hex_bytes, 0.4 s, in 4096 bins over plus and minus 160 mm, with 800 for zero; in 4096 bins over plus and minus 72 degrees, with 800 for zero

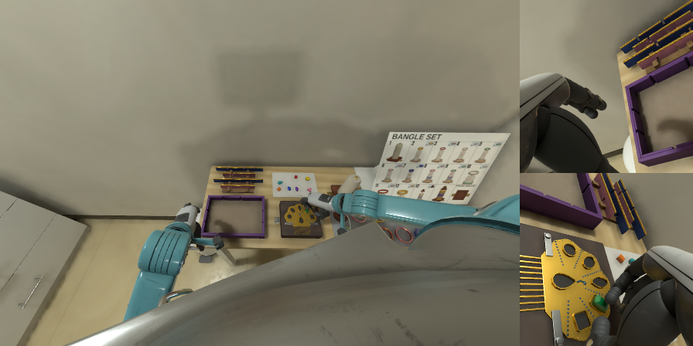R 199 627 259, 0 100 0, -72 0 69, 9, tips 17 31 106, 17 67 110, 7 43 74. L -188 531 166, 0 100 0, 33 0 -94, 96, tips 15 12 123, 21 -106 124, 4 -106 125. Base. Camera 1482, 0 82 57, 100 0 0

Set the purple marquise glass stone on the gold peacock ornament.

7DF828796800800815E8E8007F18008027EE7F9800800800800800800800800800000800800800800800800800800800800800800
